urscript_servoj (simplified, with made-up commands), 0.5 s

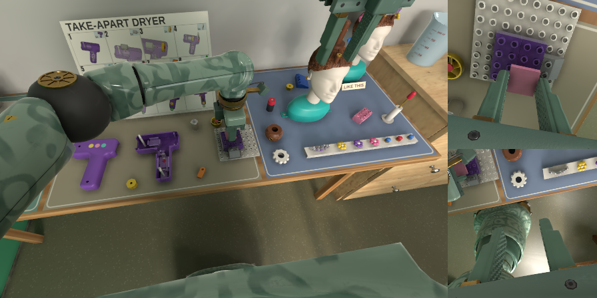R joints 133 52 -103 110 154 -119 97, 438 -243 351, 0 0 -100, 2 -100 0, 39. L joints 90 -9 -100 57 114 -93 7, 512 -84 74, 0 0 -100, -100 -2 0, 31. Torso joints 284. Base. Head -9 57. Camera 157 -10 545, 53 -8 -84, -15 -99 0
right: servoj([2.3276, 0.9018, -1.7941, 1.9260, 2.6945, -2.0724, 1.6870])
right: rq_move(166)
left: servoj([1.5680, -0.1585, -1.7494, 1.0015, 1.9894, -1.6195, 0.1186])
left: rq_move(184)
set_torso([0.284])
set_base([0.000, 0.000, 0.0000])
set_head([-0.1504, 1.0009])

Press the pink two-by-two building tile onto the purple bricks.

left: servoj([1.5570, -0.1690, -1.7563, 1.0058, 1.9752, -1.6087, 0.1326])
left: rq_move(207)
set_base([0.000, 0.000, 0.0002])
